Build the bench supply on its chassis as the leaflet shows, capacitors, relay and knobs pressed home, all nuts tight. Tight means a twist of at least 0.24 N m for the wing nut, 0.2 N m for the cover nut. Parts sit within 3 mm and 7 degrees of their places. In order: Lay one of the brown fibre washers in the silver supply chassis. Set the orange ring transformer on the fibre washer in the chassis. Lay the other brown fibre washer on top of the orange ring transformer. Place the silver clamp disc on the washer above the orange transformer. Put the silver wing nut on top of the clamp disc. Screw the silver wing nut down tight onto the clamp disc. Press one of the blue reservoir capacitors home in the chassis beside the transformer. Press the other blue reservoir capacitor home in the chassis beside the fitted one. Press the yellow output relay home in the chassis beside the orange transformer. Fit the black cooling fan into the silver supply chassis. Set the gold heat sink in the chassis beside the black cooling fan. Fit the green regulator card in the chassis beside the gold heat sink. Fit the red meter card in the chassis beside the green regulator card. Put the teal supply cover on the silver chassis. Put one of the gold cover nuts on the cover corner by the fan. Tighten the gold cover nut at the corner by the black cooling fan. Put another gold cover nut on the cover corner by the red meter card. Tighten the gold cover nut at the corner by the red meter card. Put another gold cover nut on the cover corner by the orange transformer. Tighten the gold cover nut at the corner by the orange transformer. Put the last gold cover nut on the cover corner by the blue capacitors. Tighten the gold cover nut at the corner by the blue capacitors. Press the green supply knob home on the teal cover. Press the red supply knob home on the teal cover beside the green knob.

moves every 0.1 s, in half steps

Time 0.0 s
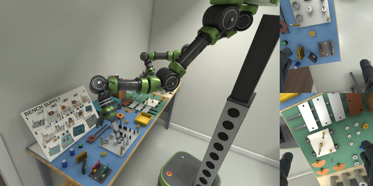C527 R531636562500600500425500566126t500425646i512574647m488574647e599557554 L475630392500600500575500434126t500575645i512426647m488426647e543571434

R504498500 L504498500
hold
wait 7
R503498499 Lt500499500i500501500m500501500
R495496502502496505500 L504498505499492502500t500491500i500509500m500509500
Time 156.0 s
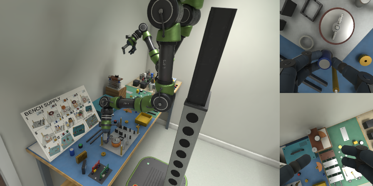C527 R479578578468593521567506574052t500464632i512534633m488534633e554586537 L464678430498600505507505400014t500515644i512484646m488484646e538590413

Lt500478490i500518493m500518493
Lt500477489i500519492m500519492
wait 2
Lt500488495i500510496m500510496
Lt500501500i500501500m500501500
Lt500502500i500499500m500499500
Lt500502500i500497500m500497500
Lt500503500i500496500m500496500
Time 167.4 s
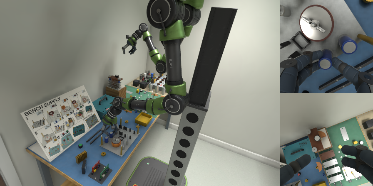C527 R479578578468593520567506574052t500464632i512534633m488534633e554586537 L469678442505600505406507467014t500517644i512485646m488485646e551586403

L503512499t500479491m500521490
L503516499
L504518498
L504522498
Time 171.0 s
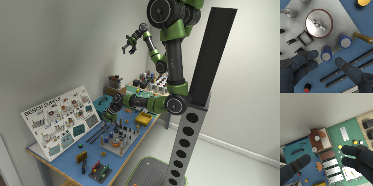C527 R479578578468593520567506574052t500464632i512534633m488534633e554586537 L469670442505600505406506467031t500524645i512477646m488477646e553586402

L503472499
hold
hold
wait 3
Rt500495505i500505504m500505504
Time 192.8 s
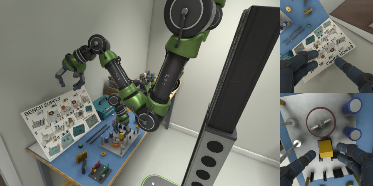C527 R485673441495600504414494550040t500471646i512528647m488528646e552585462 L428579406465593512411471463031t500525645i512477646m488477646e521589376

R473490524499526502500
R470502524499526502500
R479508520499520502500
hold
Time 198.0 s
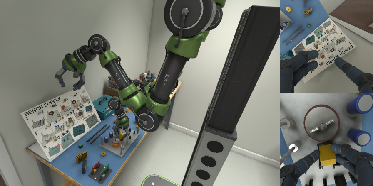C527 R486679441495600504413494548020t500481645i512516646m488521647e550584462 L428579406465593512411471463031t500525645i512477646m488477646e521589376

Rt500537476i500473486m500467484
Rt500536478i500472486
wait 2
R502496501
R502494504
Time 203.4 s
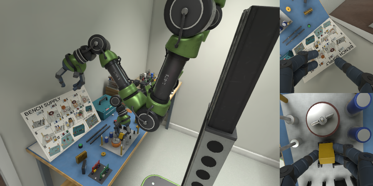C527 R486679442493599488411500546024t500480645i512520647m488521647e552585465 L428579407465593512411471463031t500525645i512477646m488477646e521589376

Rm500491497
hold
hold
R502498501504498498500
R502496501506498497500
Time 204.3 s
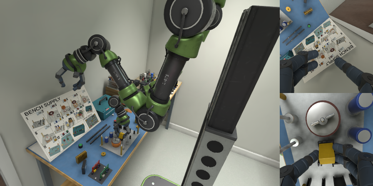C527 R486679442496600494411499545023t500480645i512520647m488521646e549584463 L428579407465593512411471463031t500525645i512477646m488477646e521589376

R498498495525500489500
R499498493526500487500
R499500493526500487500
R499500493523500488500
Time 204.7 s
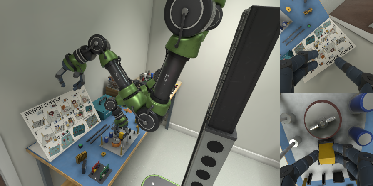C527 R486679442504599510411499545023t500480645i512520647m488521646e542581459 L428579407465593512411471463031t500525645i512477646m488477646e521589376

R498500495519500490500
R500500496516500493500
R500502496
hold
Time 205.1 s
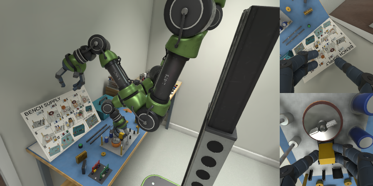C527 R486679441509598519411499545023t500480645i512520647m488521646e535576456 L428579406465593512411471463031t500525645i512477646m488477646e521589376

R501502498503500499500
hold
hold
hold
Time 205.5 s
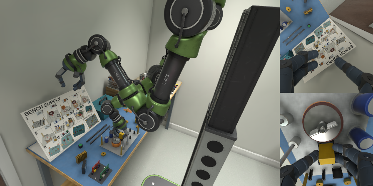C527 R486679441510597521410499545023t500480645i512520647m488520646e534575455 L429579407465593512411471463031t500525645i512477646m488477646e521589376

R502502501
hold
hold
R501502498
R501504498
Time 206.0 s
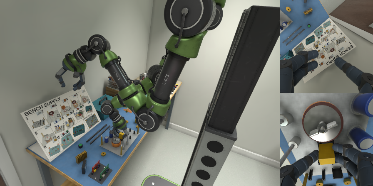C527 R486679441510597521410499545023t500480645i512520647m488520646e533575455 L428579406465593512411471463031t500525645i512477646m488477646e521589376

hold
R501506498
hold
hold
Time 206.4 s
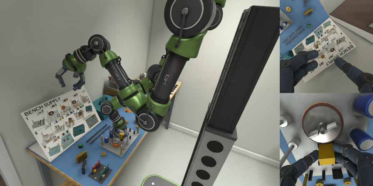C527 R486679441510597521410499545023t500480645i512520647m488520646e532574455 L429579407465593512411471463031t500525645i512477646m488477646e521589376

hold
hold
R502496501t500513496i500488496m500489497
R502488501497500501500t500514495i500487495
R502472504494500503500m500489496
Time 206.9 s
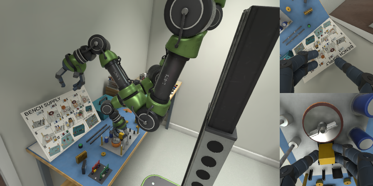C527 R486678441509597520410499544022t500480645i512520647m488520646e533575455 L428579407465593512411471463031t500525645i512477646m488477646e521589376

R504456505491502504500i500487496
R512448516492504507500
R519448531496508507500
R534460558507514508500
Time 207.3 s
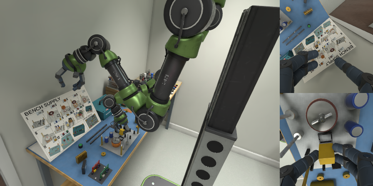C527 R486672442507598516411499546022t500480645i512520647m488520646e544582459 L428579406465593513411471463031t500525645i512477646m488477646e521589376

R544474585520520509500
R555486602530524508500
R557492610535528508500
R556494608534526510500
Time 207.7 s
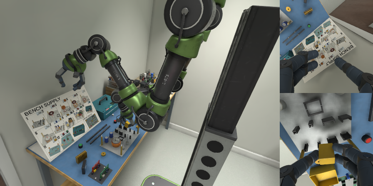C527 R494668457505596528418488556022t500480645i512520647m488520646e558587464 L428579407465593512411471463031t500525645i512477646m488477646e521589376

R552494598531524511500
R543496579525520509500
R532498557518514505500
R520506534507510499500
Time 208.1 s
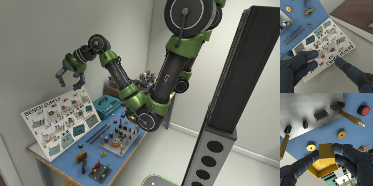C527 R501668472505591541426475563022t500480645i512520647m488520646e568589467 L429579407465593512411471463031t500525645i512477646m488477646e521589376

R509516517498508495500
R502532508489508487500
R498546503483510481500
R499552502480510479500
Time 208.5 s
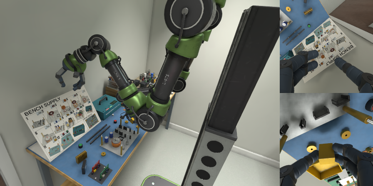C527 R502673474514592536428484568022t500480645i512520647m488520646e564589467 L428579407465593512411471463031t500525645i512477646m488477646e521589376

R499550502479510481500
R502540501483510486500
R502528501488506489500
R503520499494504494500
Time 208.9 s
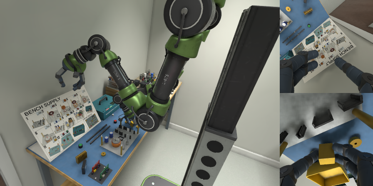C527 R502680474523594527430497572022t500480645i512520647m488520646e554586469 L428579407465593512411471463031t500525645i512477646m488477646e521589376

R503514499
R503512499
R502512501
hold
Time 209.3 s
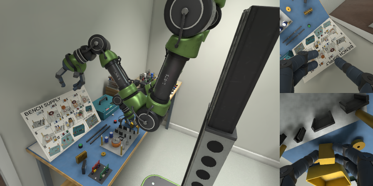C527 R502682474524594526431497572022t500480645i512520647m488520646e551585469 L429579407465593512411471463031t500525645i512477646m488477646e521589376

hold
hold
hold
Rt500507498i500493498m500494498
Rt500499500i500499500m500499500
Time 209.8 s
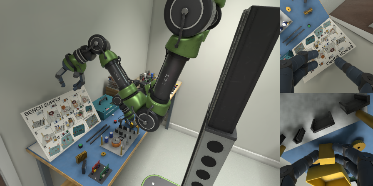C527 R502682474524594526431497572023t500480645i512520647m488520646e550585469 L428579407465593512411471463031t500525645i512477646m488477646e521589376

Rt500498500i500501500m500501500
Rt500498500i500503500m500503500
R503500499t500497500i500504500m500504500
Rt500493500i500508500m500508500
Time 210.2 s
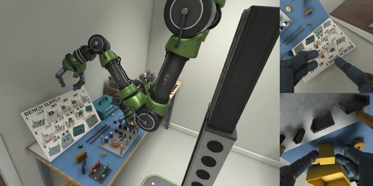C527 R502682474524594526431497572028t500477645i512522647m488523646e550585469 L428579407465593512411471463031t500525645i512477646m488477646e521589376

Rm500506500
Rt500495500
hold
hold
Ri500500499
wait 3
R502498501496500502500
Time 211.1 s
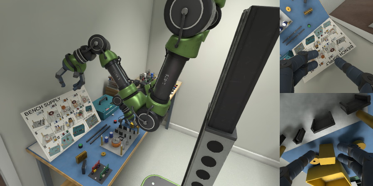C527 R502683474524594526431497572041t500470645i512529646m488529646e550585469 L428579407465593512411471463031t500525645i512477646m488477646e521589376

R502498501492500507500
R503496502486500513500
R507494504478502519500
R508490507472502525500
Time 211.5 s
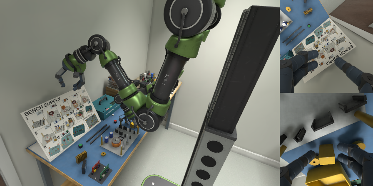C527 R502682474518596520431498572041t500470645i512529646m488529646e555586470 L428579407465593512411471463031t500525645i512477646m488477646e521589376

R509490508470502529500
R508490507473502528500
R507492504478500522500
R503494502484500516500
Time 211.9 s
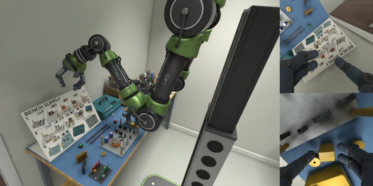C527 R503681475505600505432499573041t500470645i512529646m488529646e566589471 L429579407465593512411471463031t500525645i512477646m488477646e521589376

hold
hold
hold
hold
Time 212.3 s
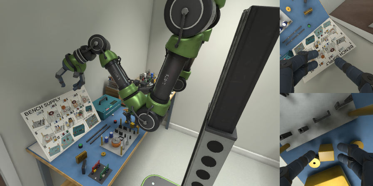C527 R502681475500600500432500573041t500470645i512529646m488529646e568589471 L428579407465593512411471463031t500525645i512477646m488477646e521589376

R503500502500502500500t500504500i500496500m500497500
R505500503m500496500
Rt500504500i500496500
Rt500504500i500496500m500496500
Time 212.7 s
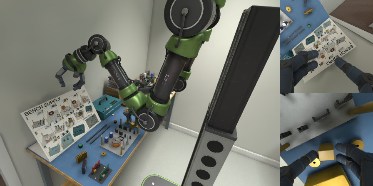C527 R503681475500600500433500574034t500474645i512525646m488525646e568589471 L428579407465593512411471463031t500525645i512477646m488477646e521589376

Rt500504500i500496500m500496500
Rt500504500i500496500
Rt500504500i500496500m500496500
Rt500504500i500496500m500496500
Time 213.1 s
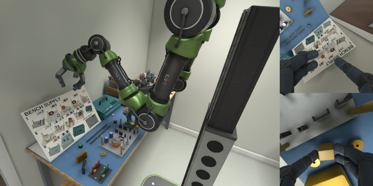C527 R503681475500600500433500574026t500478645i512521646m488521646e568589471 L428579407465593512411471463031t500525645i512477646m488477646e521589376

Rt500499500i500501500
Rt500507498i500495499m500496499
R503500499t500522490i500484494m500485494
Rt500534481i500473488m500475489
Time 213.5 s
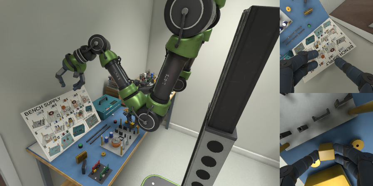C527 R503681475500600500433500574022t500481644i512520646m488520646e568589471 L428579407465593512411471463031t500525645i512477646m488477646e521589376

Rt500535479i500471486m500471487
Rt500533481i500470486
Rm500471486
hold
R501496498
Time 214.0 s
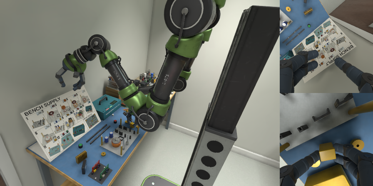C527 R503681475500600500433500574020t500483643i512520646m488520646e568589471 L428579407465593512411471463031t500525645i512477646m488477646e521589376

R501486498t500530484i500471487m500473488
R503470499t500524489i500475490m500477491
R502448501t500522491i500478491m500479492
R500434496
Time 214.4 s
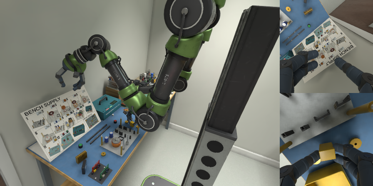C527 R503677475500600500433500574021t500482643i512520646m488520646e570590471 L428579407465593512411471463031t500525645i512477646m488477646e521589376

R488434473501494503500t500523490
R475446442502488504500
R461464414502480504500t500525488i500477490m500478491
R452480395503474502500t500528486i500474489m500475489
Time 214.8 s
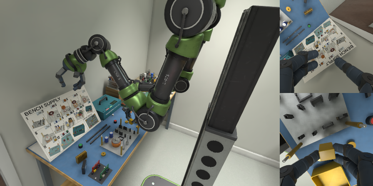C527 R500668468498600501429498570021t500482644i512520646m488519646e571590470 L429579407465593512411471463031t500525645i512477646m488477646e521589376

R446490384503472499500
R445496382502470501500t500523490i500478491m500479492
R450506389503472502500t500526487i500475489m500477490
R457516402503474502500t500529484i500473487m500474488
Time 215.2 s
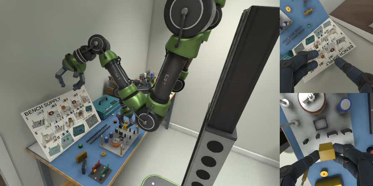C527 R490667450498600503419496558021t500482644i512520646m488519646e560588466 L428579407465593512411471463031t500525645i512477646m488477646e521589376

R470528430502482501500t500533482i500470486m500471487
R484532459t500532482m500471486
R495526484499496502500
R500514496499498502500t500529485m500480491
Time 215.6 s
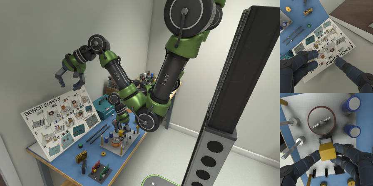C527 R486672441497600504414496551016t500483643i512520646m488514644e553585462 L428579406465593512411471463031t500525645i512477646m488477646e521589376

Rt500524489i500474489m500486494
Rt500521491i500476490m500488495
hold
hold
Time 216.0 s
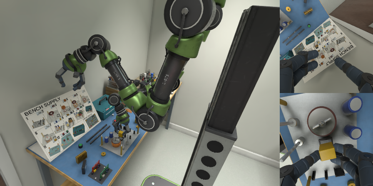C527 R486673441497600504414495551017t500483644i512520646m488514644e552585462 L428579407465593512411471463031t500525645i512477646m488477646e521589376

R502506501498502503500
R503510502497506505500
R503516502494508506500
R504518500494508506500
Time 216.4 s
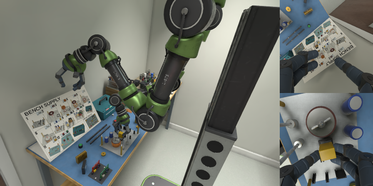C527 R486675441495600502416494553017t500483644i512520646m488514644e554586463 L428579406465593512411471463031t500525645i512477646m488477646e521589376

R503516502
R504514500
R502510501
R503508499
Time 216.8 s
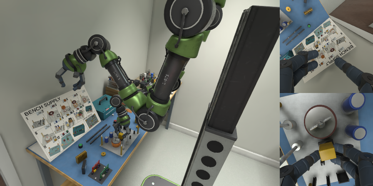C527 R486677441493600501417494555017t500483644i512520646m488514644e554586463 L428579407465593512411471463031t500525645i512477646m488477646e521589376

hold
R502502501
Rt500525488i500473487m500485493
Rt500528485i500470485m500483492
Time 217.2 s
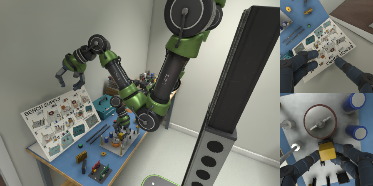C527 R486677441493600501417494555017t500483643i512520646m488514644e554586463 L429579407465593512411471463031t500525645i512477646m488477646e521589376

Rt500528486i500470486
hold
Rt500531483i500467483m500480490
hold
R502502501
Rm500480491
R502504501
R503506499
hold
